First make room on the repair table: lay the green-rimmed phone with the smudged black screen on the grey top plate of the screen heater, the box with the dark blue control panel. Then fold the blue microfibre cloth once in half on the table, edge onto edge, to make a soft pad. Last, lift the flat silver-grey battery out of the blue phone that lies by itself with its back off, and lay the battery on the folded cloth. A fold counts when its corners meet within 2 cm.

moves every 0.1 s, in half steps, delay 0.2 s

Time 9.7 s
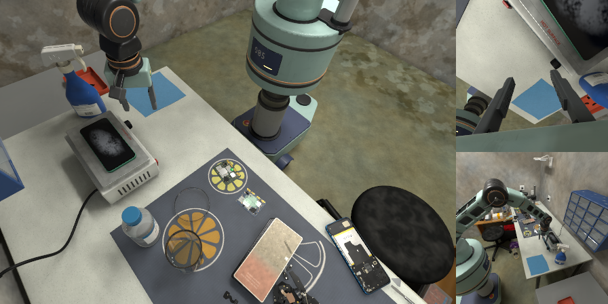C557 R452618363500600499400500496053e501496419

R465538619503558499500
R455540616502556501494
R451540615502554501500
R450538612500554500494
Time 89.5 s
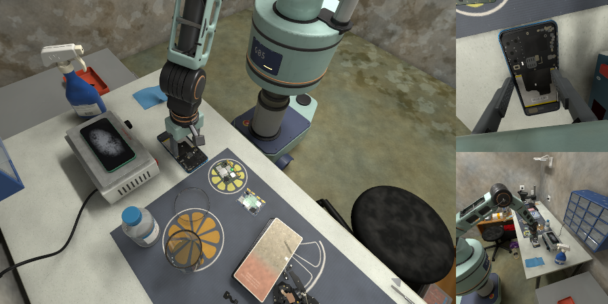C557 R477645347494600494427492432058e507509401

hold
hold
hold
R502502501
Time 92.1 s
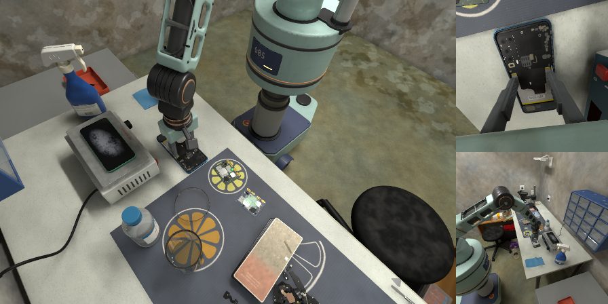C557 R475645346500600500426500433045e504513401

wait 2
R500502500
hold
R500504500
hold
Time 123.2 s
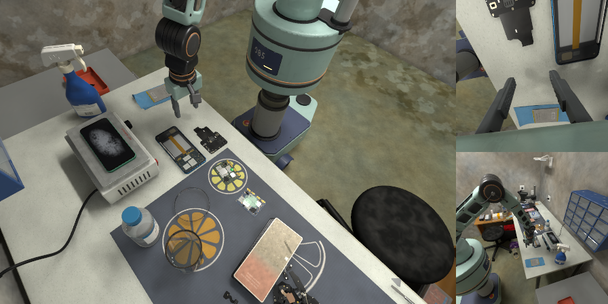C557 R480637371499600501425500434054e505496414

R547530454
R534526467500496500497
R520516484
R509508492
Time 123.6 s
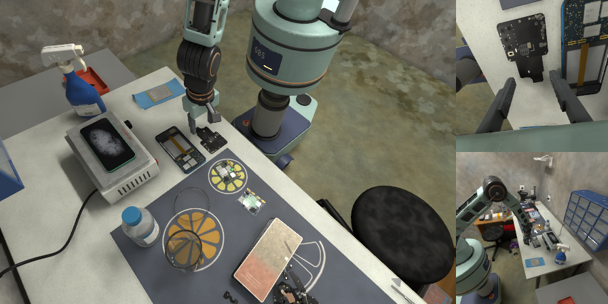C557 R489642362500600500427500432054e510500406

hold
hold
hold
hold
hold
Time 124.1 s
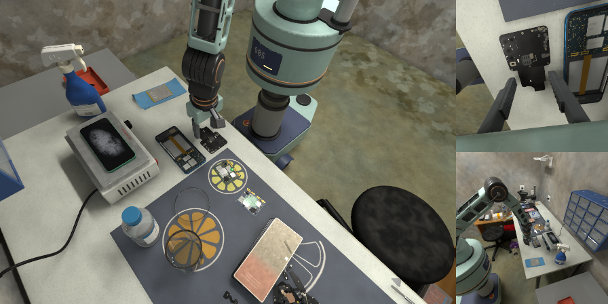C557 R490643361500600500427500431051e510501404

hold
hold
R499498504
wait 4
R500506500500500500497
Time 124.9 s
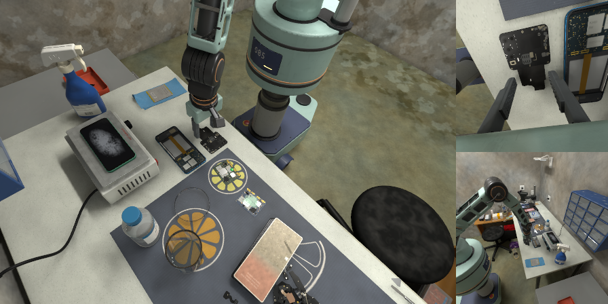C557 R490643362500600500427500431051e510501405

R500512500e501510490
R502516501e501512490
R500516500e501512490
R499514502
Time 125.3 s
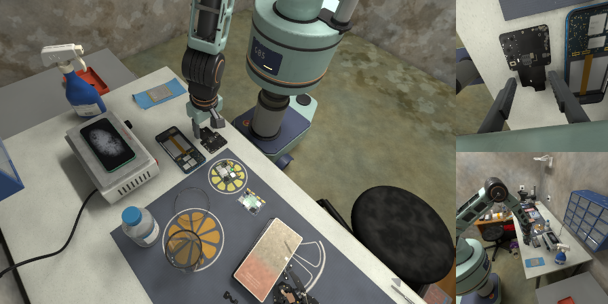C557 R490644362500600500427500431050e510502404

R497510501
hold
R500504500
hold
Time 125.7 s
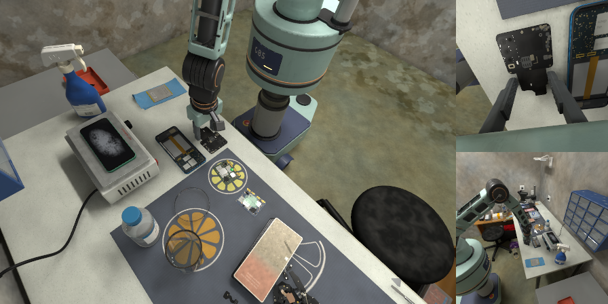C557 R490647362500600500427500432048e510504403

R502502501500498500492
hold
hold
R502500501500500500500
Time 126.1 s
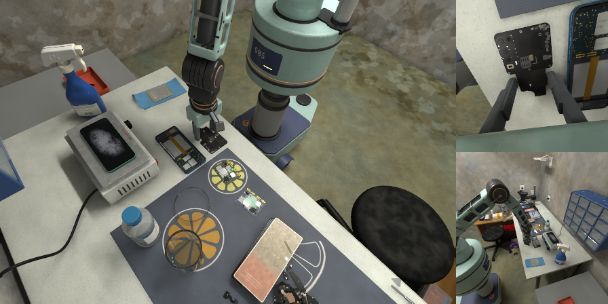C557 R490647362500600500428500431044e510504403

hold
R500500500500500500494
R500500500
hold
hold
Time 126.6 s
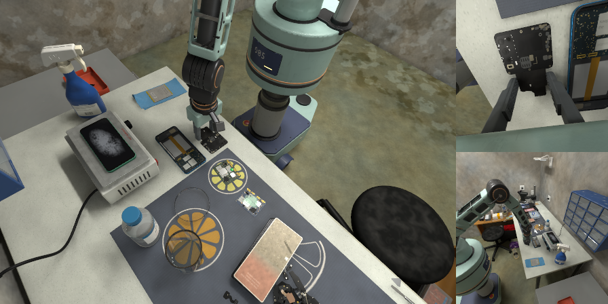C557 R490647362500600500428500431044e510504403

R500488500
R499476497
R484468484499502502500
R470470471497502501500
R451480452497502503500
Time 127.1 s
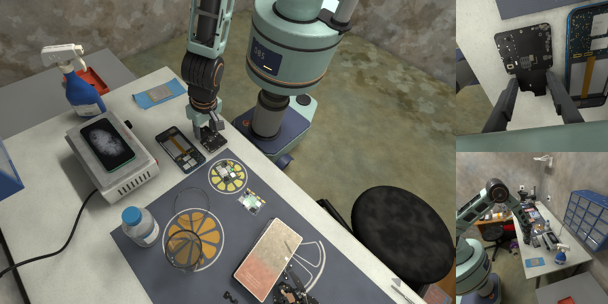C557 R489644361500600500427500431044e510502404

R440492440497502503500
R437498435496502505500
R440500438494502504500
R456508456
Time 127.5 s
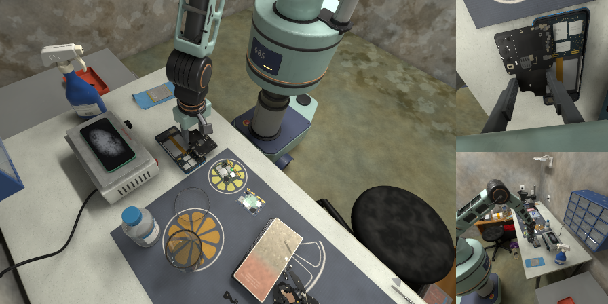C557 R478642350498600498426497432044e507506403

R472514476
R489516490
R494508498
R497502501499500502500
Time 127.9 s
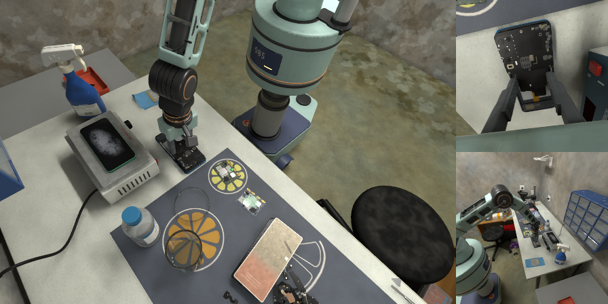C557 R474644345497600497426495433044e505511401

R499498502
hold
hold
R500502500
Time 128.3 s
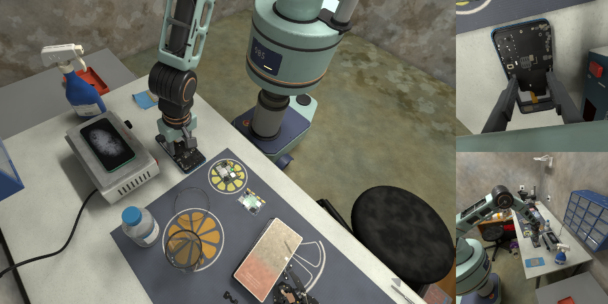C557 R474644345496600496426495433044e505511401

R500504500
R503506499
hold
R502502501
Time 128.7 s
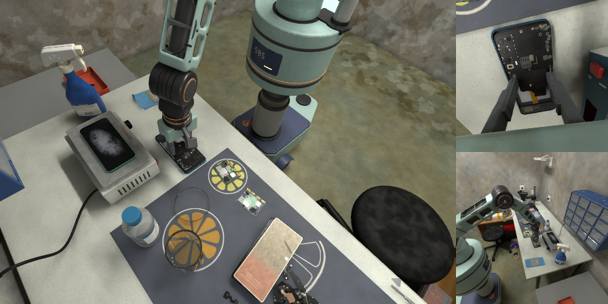C557 R474645345496600496426495433044e505512401

R501500503
R503500503
R503498503501500498500
R504500501503500497500
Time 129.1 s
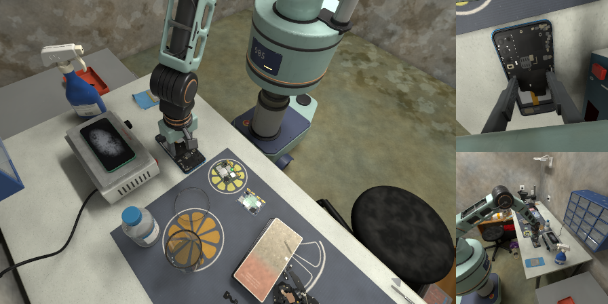C557 R474645345496600496426495433044e505512401

R504500501506500496500
R504500501506500496500
R501502498504500495500
R497502501
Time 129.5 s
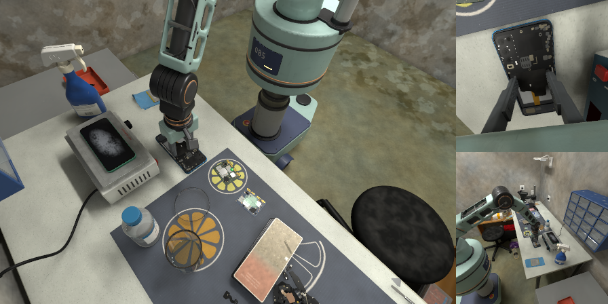C557 R475645346498600499426498432044e505513400

R497502501501502498500
hold
hold
hold
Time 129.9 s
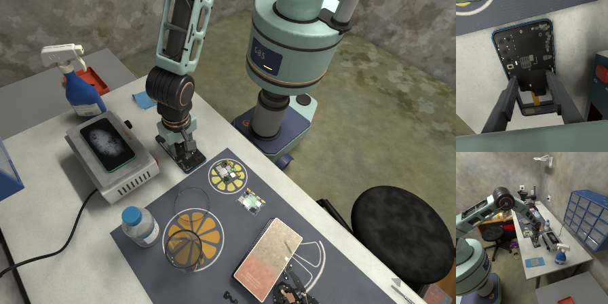C557 R474646346500600500426500433044e504514401

R503498499
hold
R503498497
R503498497
hold
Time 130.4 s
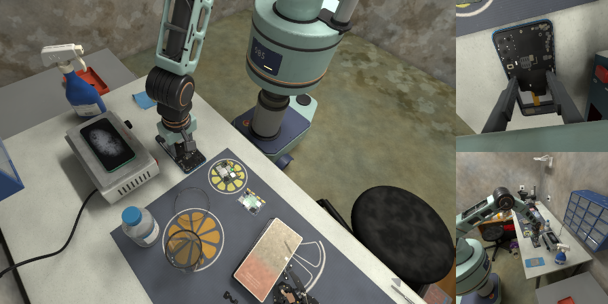C557 R474645345500600500426500433044e504514400

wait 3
R501500498
R501500496
hold
R503500499500500500510
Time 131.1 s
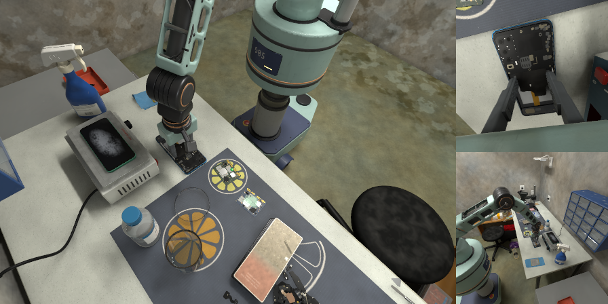C557 R475645345500600500426500433044e504514400

R502500501500500500504
hold
hold
hold
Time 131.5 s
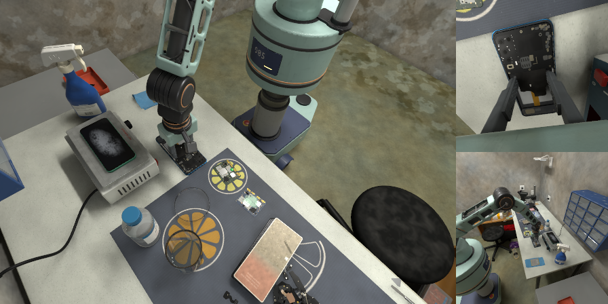C557 R475646344500600500426500433048e504514400

R499498502
R498496499
R500492500
R501490498
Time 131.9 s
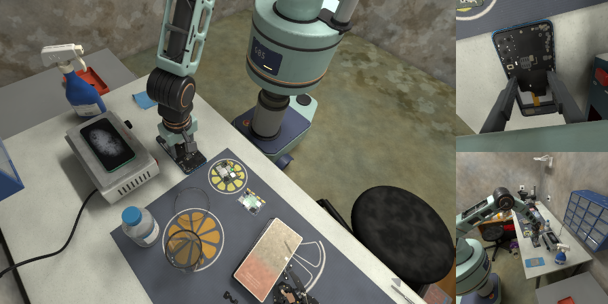C557 R475646345500600500426500433047e504514400

R503488499
R503488499
R509488492
R516490484500500500496
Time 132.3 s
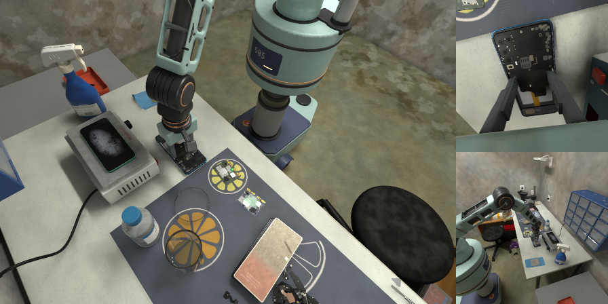C557 R475644344500600500426500433047e504513400

R523494474
R527498471500500500490
R528502473500500500497
R523504476
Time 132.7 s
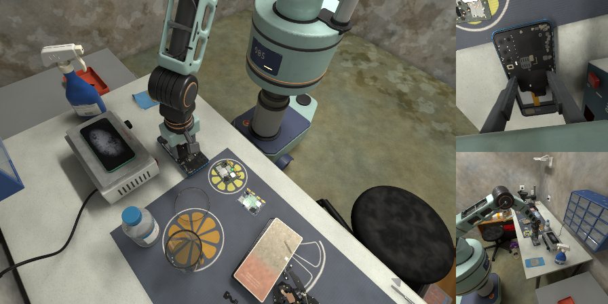C557 R478643341500600500426500433038e507513398

R513502485
hold
R503500499
hold
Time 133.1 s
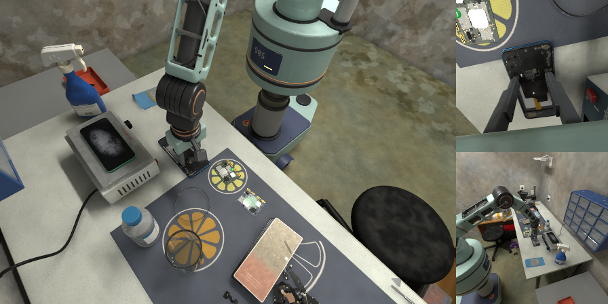C557 R481643337500600500426500433040e508514396

hold
hold
hold
hold
R501498503
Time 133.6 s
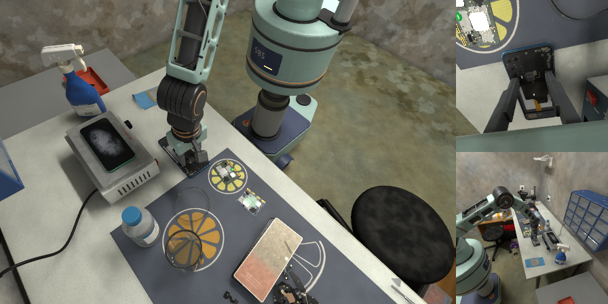C557 R481644337500600500426500433040e508514396

R501498503
hold
hold
hold
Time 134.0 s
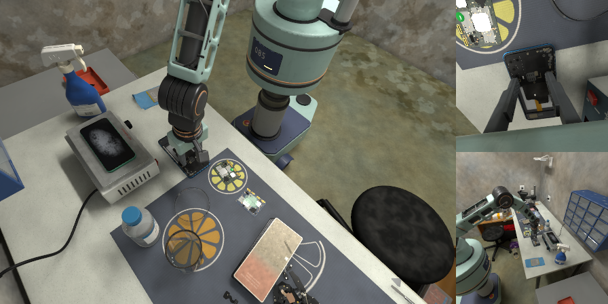C557 R482644337500600500426500433040e509514396

R497500501
hold
R500500500
R506500494
R512500489500498500500
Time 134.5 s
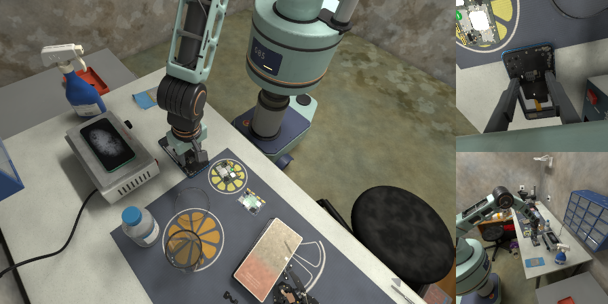C557 R481644338500600500426500433040e508514396

R513502487
R509504491
R504506493
R504506495
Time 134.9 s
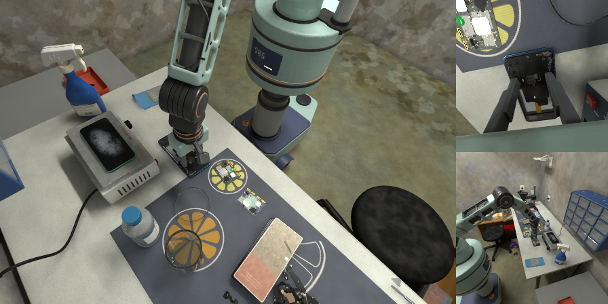C557 R483644336500600500426500432040e509515395

R501506498
R503506499
R502508501
R502510501
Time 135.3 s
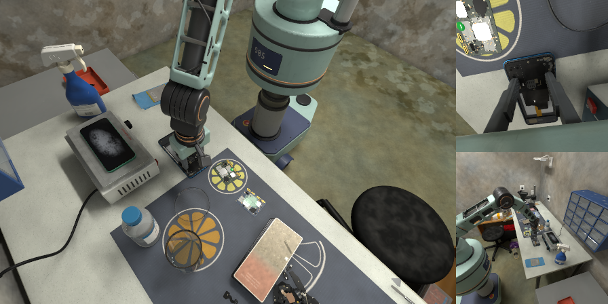C557 R483645335500600500426500432040e509516395

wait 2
R502514501
R502516501
R502518501
R502520501
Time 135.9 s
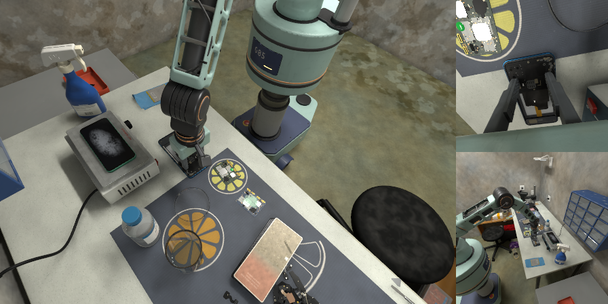C557 R483645335500600500426500432040e509516395

hold
R501520503
R502518501
hold
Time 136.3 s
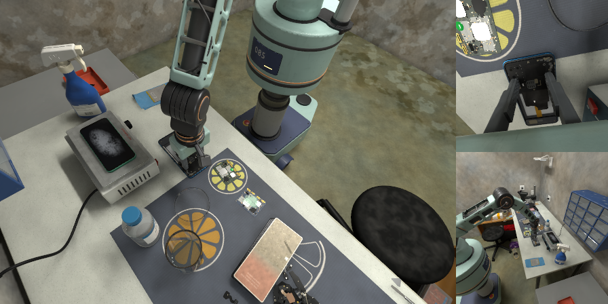C557 R483645335500600499426500433040e509516395

hold
R502510501
R502502501
R502492501
R502482501
R497470503
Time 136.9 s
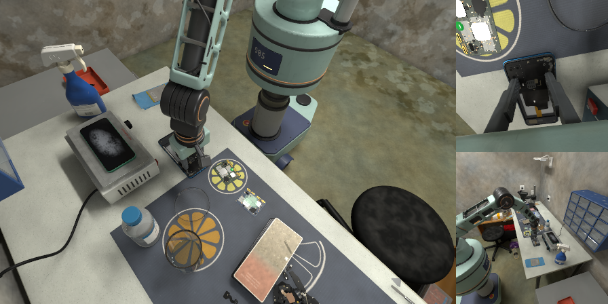C557 R483645335500600500426500432040e509516395

R491466509500500500522
R478472522
R469482536500500500540
R463488542
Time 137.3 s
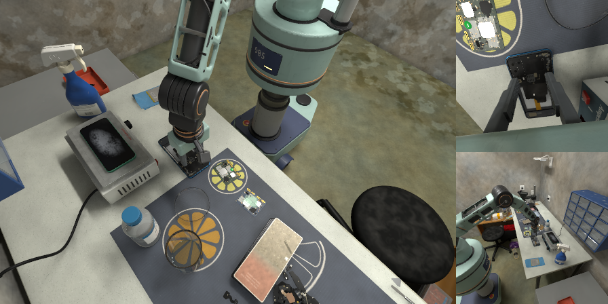C557 R481640337500600500426500432040e509512397

R466490539
R477494526
hold
hold
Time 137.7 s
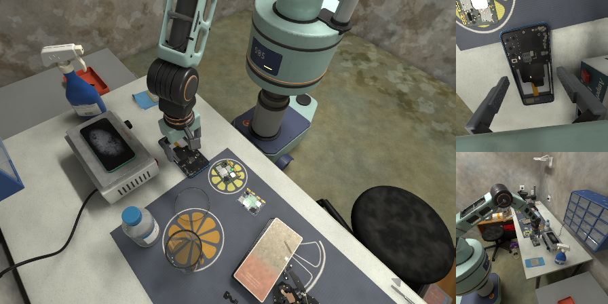C557 R476638343500600500426500432080e506510402

hold
hold
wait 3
R500500500
hold
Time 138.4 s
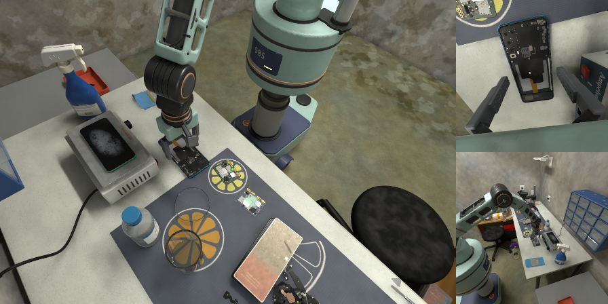C557 R476638344500600500426500432080e506509402

R500498500
hold
R498500499
R499500502
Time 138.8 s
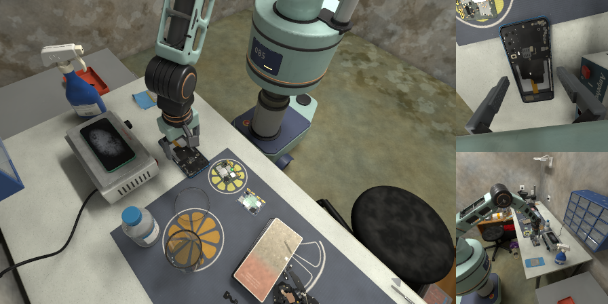C557 R476638343500600500426500432080e506510402

hold
R499506502
R500514500
R500518500
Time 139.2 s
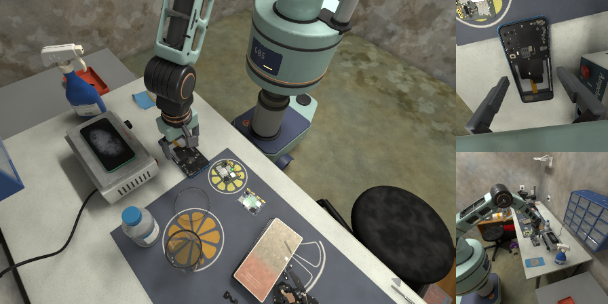C557 R476639343500600500426500433080e505510402

R503518499
R502516501
R502516501
R500514500
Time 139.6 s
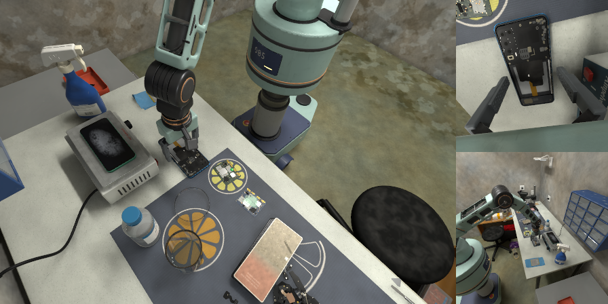C557 R476641343500600500426500432080e505512401

R500510500
R500506500
R500504500500500500484
R502504501
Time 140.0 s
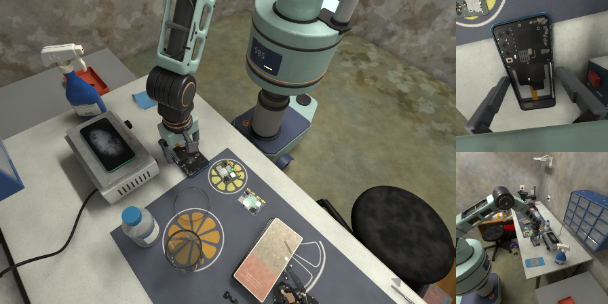C557 R476644343500600500426500432080e504513400

R502504501
hold
R499502502
hold
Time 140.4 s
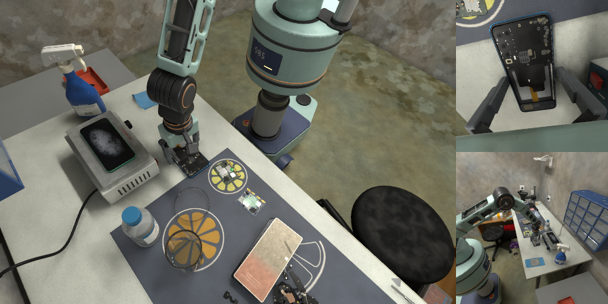C557 R476645343500600500426500432072e504514400

hold
R499500502
R500500500
R501500498
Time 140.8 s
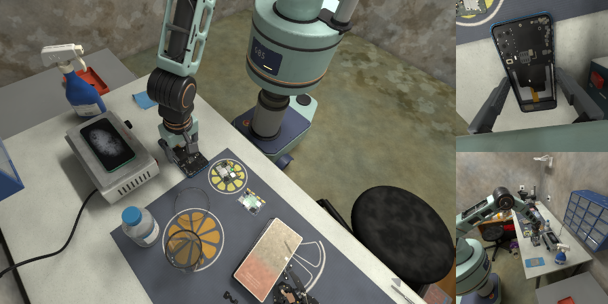C557 R476645344500600500426500433072e504514400

hold
hold
R507484498
R515466492
